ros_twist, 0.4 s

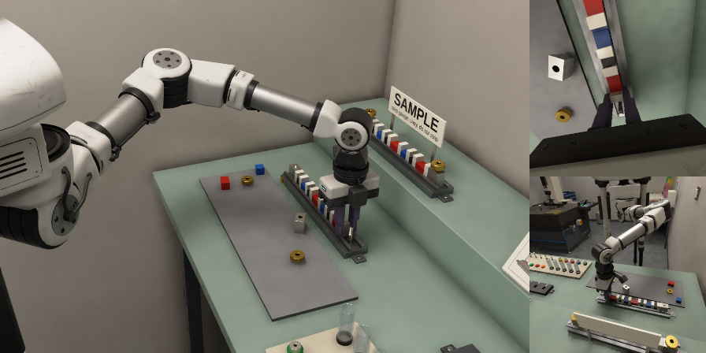R 789 -151 42, 1 -1 -100, 94 -35 2, 19. Base. Camera 5 -752 751, 58 63 -52, 74 -67 1

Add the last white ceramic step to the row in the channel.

twist: {linear: {x: 0.001, y: 0.000, z: 0.000}, angular: {x: 0.01, y: 0.02, z: 0.00}}
gripper: {position: 0.032}
cmd_vel: {linear: {x: 0.000, y: 0.000}, angular: {z: 0.000}}
